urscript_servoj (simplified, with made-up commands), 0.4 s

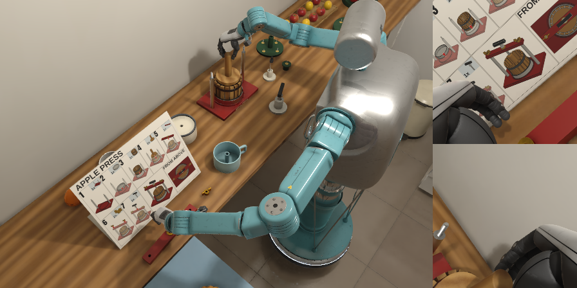R joints 74 15 -47 94 35 -102 46, 574 -81 249, 2 1 -100, 100 7 2, 23, tips 15 26 124, 21 65 125, 3 63 125. L joints 19 88 -35 72 120 -37 -42, 427 619 64, 0 0 -100, -99 14 0, 62, tips 15 -8 124, 21 -85 125, 4 -85 125. Torso joints 338. Base. Camera 17 974 1221, 31 -52 -80, -87 -49 -2
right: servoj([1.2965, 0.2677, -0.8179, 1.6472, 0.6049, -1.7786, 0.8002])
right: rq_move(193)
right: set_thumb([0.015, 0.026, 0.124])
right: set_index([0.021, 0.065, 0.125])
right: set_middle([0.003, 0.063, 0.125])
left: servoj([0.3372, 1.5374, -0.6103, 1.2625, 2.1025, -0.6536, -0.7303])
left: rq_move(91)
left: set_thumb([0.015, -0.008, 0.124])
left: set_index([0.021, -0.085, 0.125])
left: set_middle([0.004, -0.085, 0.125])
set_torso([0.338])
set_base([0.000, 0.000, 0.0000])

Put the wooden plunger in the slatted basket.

right: servoj([1.1882, 0.2951, -0.8547, 1.6729, 0.5429, -1.6921, 0.8171])
right: rq_move(231)
right: set_thumb([0.017, 0.053, 0.114])
right: set_index([0.020, 0.046, 0.118])
right: set_middle([0.004, 0.054, 0.121])
